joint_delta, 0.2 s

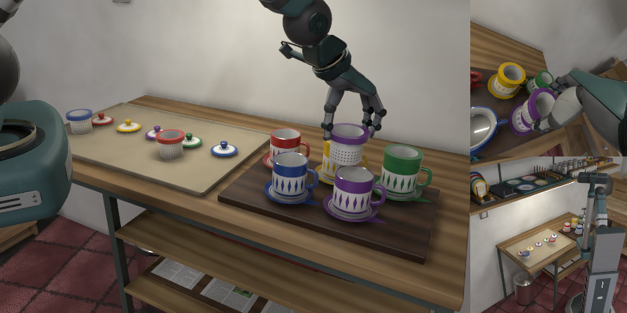R joints 5 31 106 6 0, 648 -41 194, 0 0 -100, 99 -10 0, 71, tips 15 4 125, 21 90 126, 4 90 126. Torso joints 734. Base. Camera 162 -597 484, 37 82 -44, 91 -41 0

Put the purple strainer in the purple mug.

R518522477501497485t501516500i500490500m500496499
